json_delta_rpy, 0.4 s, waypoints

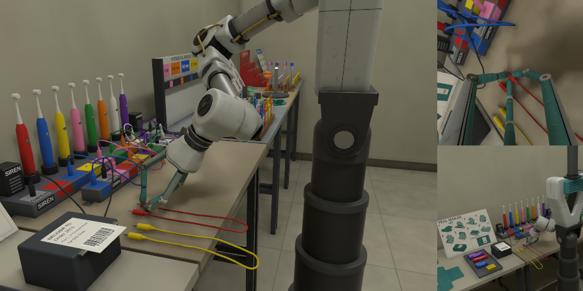R 418 2 14, 62 0 -79, -79 -1 -62, 10, tips 0 -11 199, 11 5 199, -11 4 199. Base. Camera 45 644 391, 28 -91 -31, -96 -29 -1

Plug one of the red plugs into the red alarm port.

{"arm": {"position": {"x": 0.6, "y": -20.1, "z": 31.4}, "rotation": {"roll": 0.0, "pitch": 0.1, "yaw": 0.0}, "grip": 0.00, "thumb": {"thumb_x": 0.0, "thumb_y": 1.8, "thumb_z": -1.4}, "index": {"index_x": -6.1, "index_y": -1.1, "index_z": -2.0}, "middle": {"middle_x": 5.9, "middle_y": 0.0, "middle_z": -2.0}}, "base": {"forward": 0.0, "left": 0.1, "turn_left": 0.0}}
